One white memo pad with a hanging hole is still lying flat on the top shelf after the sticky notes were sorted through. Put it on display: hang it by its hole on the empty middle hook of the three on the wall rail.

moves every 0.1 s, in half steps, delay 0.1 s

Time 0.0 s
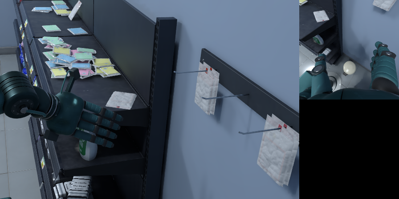C526 R471625464553559561580488442126t500424645i535574647m512574647r488574647l465574647

hold
R500500500494494494500t500503500i500496500m500496500r500496500l500496500
R500500500485484482500t500507500i500493500m500493500r500493500l500493500
R500500500474470470500t500510500i500491500m500491500r500491500l500491500
R500500500463460458500t500510499i500490499m500490499r500490499l500490499
R500500500454450449500t500509499i500490499m500490499r500490499l500490499
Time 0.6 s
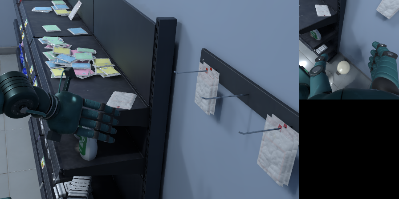C526 R471625464553559561585466460111t500434645i535563647m512563647r488563647l465563647

R499500502446442440500t500508500i500496500m500496500r500496500l500496500
R500500500443436435500t500506499i500496500m500496500r500496500l500496500
R500500500442434433500t500499501
R501500498440434432500t500511502i500492501m500492501r500492501l500492501
R500500500440436432500t500499499i500499500m500499500r500499500l500499500
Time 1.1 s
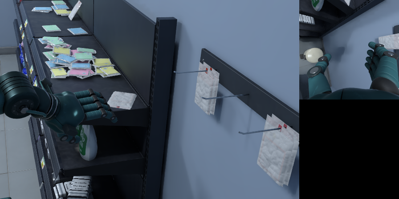C526 R471625464553559561556422526097t500440646i535555647m512555647r488555647l465555647

R500500500445440438500t500502499
R500500500452448446500t500508500i500498500m500498500r500498500l500498500
R512500502459462470500t500501499i500501500m500501500r500501500l500501500
R532500506465480497500
R544498519465490510500
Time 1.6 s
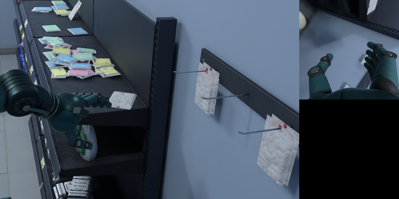C526 R473625464550564558511429569092t500444645i535554647m512554647r488554647l465554647

R546498534463490509500
R532498549463486498500
R520500555468484489500t500499500
R507500561471480480500
R503504560471478478500
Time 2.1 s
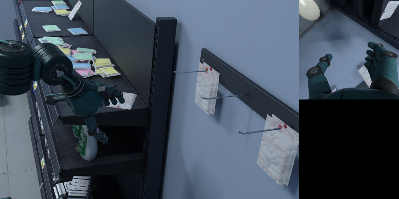C526 R480625475546577544500451587094t500443645i535555647m512555647r488555647l465555647

R500504563472478476500
R501504561471478478500
R500502563471478478500
R503502562471476480500
R501502561471476480500
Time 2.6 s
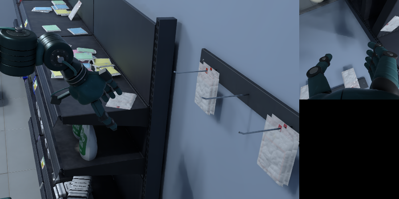C526 R481626490553578535475475594094t500442645i535555647m512555647r488555647l465555647

R503504562470476482500
R502506564470476484500
R505510567470474488500
R505512567470472494500
R505516567470470501500
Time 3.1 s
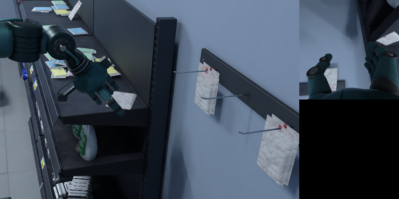C526 R482628505555579527454502589094t500442645i535555647m512555647r488555647l465555647

R504520564473470506500
R506524565476468509500
R507524563477468511500
R507524563479466514500
R507524563479466514500
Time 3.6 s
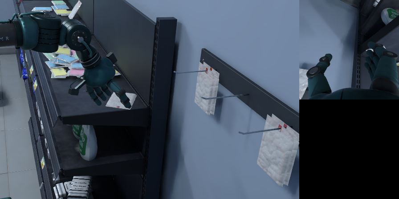C526 R482634521542588522432514571094t500442645i535555647m512555647r488555647l465555647

R507524563480466515500
R507524563480466515500
R507524563482466515500
R507526563482466515500
R508526559482466517500
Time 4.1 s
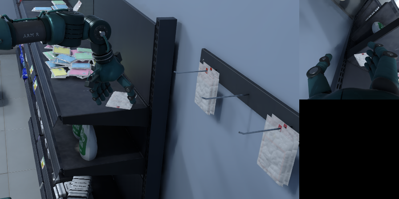C526 R483640536525595517413515546094t500442645i535555647m512555647r488555647l465555647

R507526557481468519500
R505526554480470521500
R506526559480472521500
R507526570480472521500
R508524578486478518500
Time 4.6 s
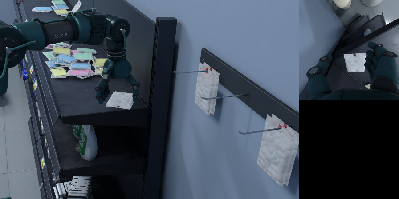C526 R484646550506600504402505521094t500442645i535555647m512555647r488555647l465555647

R505518582490486511500
R505510573496494505500
R503506566
R505502542
R501502523500500500500
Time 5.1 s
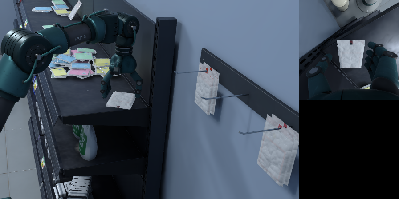C526 R485648566500600500401500514094t500442645i535555647m512555647r488555647l465555647

hold
hold
hold
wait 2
R501510515
R501520530500502500500
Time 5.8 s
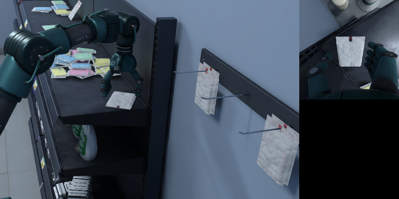C526 R485648567500600500401500515094t500442645i535555647m512555647r488555647l465555647

R501532536
R501534528500502500500
R501534517
R499528508
R499514502
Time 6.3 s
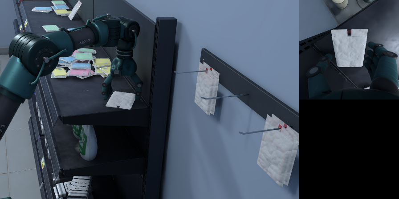C526 R485656573500600500401500516094t500442645i535555647m512555647r488555647l465555647

R500506500
hold
hold
hold
R500504500t500504500i500497500m500497500r500497500l500497500
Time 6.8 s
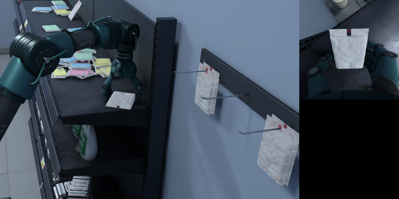C526 R485656573500600500401500516095t500442645i535555647m512555647r488555647l465555647

Rt500507500i500493500m500493500r500493500l500493500
Rt500510500i500490500m500490500r500490500l500490500
Rt500501500i500499500m500499500r500499500l500499500
Rt500503500i500501500m500500501r500500501l500500501
Rt500504500i500501500r500501500l500501500
